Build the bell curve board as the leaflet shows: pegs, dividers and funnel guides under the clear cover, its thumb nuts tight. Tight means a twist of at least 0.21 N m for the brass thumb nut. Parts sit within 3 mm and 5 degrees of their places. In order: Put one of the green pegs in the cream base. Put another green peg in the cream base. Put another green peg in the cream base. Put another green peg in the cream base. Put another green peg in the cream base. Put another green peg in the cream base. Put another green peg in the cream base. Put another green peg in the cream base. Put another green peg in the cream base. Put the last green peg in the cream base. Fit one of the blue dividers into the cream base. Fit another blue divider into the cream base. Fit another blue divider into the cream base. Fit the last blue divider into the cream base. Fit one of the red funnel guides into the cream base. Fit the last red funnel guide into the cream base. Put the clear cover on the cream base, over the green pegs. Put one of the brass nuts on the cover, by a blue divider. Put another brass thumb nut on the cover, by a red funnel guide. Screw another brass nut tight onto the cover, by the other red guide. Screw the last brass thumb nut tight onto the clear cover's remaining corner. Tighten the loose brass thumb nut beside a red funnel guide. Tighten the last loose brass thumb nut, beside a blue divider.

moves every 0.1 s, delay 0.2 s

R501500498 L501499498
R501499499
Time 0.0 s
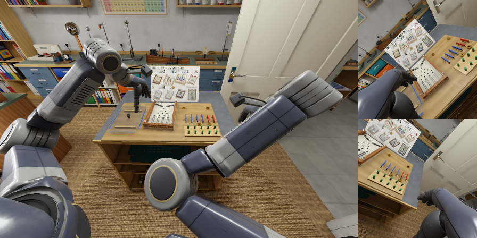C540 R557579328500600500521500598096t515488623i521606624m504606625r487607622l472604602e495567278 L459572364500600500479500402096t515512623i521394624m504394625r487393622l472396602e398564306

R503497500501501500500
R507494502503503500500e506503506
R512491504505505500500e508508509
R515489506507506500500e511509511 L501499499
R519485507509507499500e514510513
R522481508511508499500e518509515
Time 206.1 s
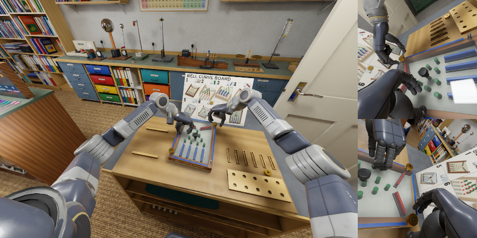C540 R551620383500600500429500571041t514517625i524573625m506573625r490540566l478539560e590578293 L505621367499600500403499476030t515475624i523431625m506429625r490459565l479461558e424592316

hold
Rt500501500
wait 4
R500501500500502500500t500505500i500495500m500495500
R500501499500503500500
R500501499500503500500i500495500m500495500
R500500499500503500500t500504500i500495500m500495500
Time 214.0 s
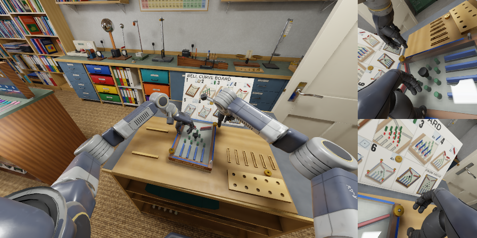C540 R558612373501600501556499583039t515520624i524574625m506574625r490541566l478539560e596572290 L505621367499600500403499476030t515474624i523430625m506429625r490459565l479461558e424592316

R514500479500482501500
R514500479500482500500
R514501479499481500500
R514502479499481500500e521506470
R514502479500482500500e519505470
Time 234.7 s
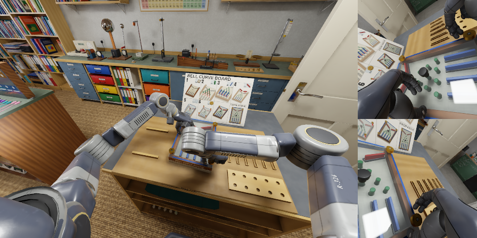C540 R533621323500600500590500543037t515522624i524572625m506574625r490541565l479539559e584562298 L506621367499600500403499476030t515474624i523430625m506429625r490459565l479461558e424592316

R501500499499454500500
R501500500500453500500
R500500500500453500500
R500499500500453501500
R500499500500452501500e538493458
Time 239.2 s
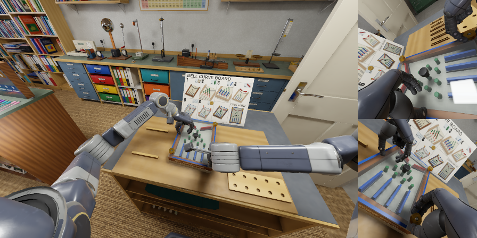C540 R532621323500600500531500595017t514529624i524560624m504563625r490543556l478542551e600551286 L505621367500600499403499476034t515477624i523429625m506428625r490459565l479461558e424592315

Rt510527490i497489496m502483492 L500500499
R499499500500501500500t505514496i499495498m501492497 L499503499t500501500r500500501l500500501
R500499500t499500500i501500500m499500500 L498508498500500502500t500502500i500498500m500498500
R500499499500501500500t500499500i500502500m499501500 L498509498t500504500i500496500m500497500
Rt500498500i500503500m499502500 L498509498m500497500
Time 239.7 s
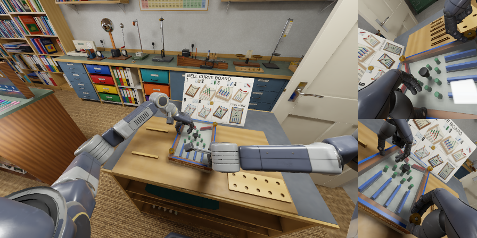C540 R532621323500600500531500595019t514528624i525561625m504564626r490543556l478542551e600551287 L505621367499600500403499476034t515477624i523428625m506428625r490459565l478461559e424592315

Rt501497500i499504500m499503500 Lt500505501i501496501m500497501
Rt501493500i500508500m500507499r500499502l500499502 Lm500497501
Rt501495500i499509500m502507499r500499504l501498503 Lt500506501i501496501m500497501
R500500500i499506501m503504500r501497505l501498505 Lt500507501i501495501m500497501
Rm502501500r500499506l500499503 Lm500496501
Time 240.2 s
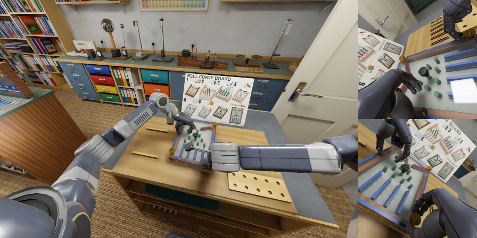C540 R533621323500600500532500595033t515522624i524570625m504571625r490542558l478541553e600551287 L505621367499600500403499476036t515478624i523427625m506426625r490459565l478461559e424592316

R500500500m501500500l500500502 Lt500508500i501494501
Rr500501503l500500502 L499505498
Rr500500502 L499497498t499507500i501493501
Rr500500502l501500502 L500490502499496501500t499500500
L502485509500490500500t500496500i500498500m500500501
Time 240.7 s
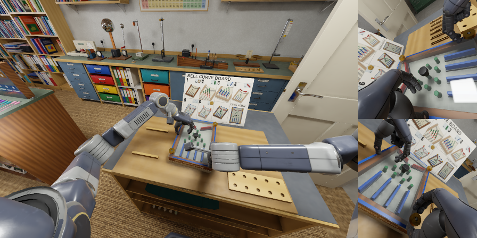C540 R533621323500600500532500595036t515521624i523572626m506572625r490541564l478539557e600551286 L505621367498600500403498476048t515486624i524423626m506423625r490459565l478461559e424592316

Rt500501500r500500501l500500502 L502486513501485500500i500503500m500502500
Rl500500501 L501489515501482500500
L501492516500482500500i499503500
L502494517500482500500e504491505
R500496499 L502495517501481500500e504491505
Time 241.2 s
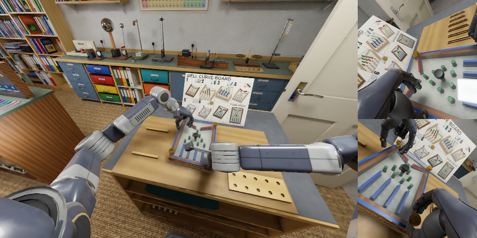C540 R533620323500600500532500595035t515522624i523572626m506572625r490540566l478539559e600551286 L506615374498600499413498451043t515482624i524424626m506424626r490459565l478461559e426588318

R500488499 L501496516501481500500i500501500e507493505
R501484503500496500500 L501497516501482500500e508494504
R501485510500490500500 L501497516501482500500
R502489516499486500500 L502498516501481500500
R503493518499483500500 L502500516501482499500
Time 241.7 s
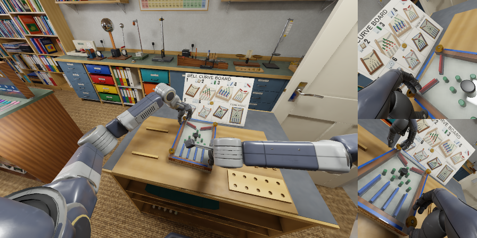C540 R533615325500600500525500597035t515522624i523572626m506572625r490540566l478539559e602548284 L506613384499600499435499424043t515482624i523425626m506424626r490459565l478461559e429584320

R503495519500482500500 L502501517501482499500
R502497518500482500500e509501490 L501501517501482500500
R502499518500482500500 L501504515501483500500
R503500518500482500500 L501509513501485500500
R502500519500482500500 L501512508500489500500
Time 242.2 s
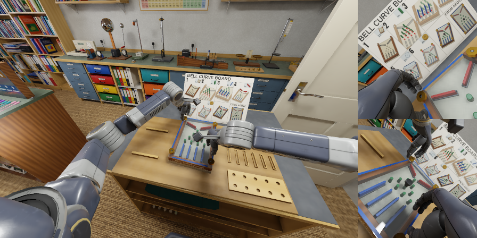C540 R534613335501600498492502600035t515522624i523572626m506572625r490540566l478539559e608548278 L507614393500600500465500406043t515482624i523425626m506424626r490459565l478461559e436582323

R502501519500482500500 L500514503e505502500
R502502518500482500500 L499510500
R502503518500482500500 L499504498
R502504518500482500500e498511504
R502504518500482500500
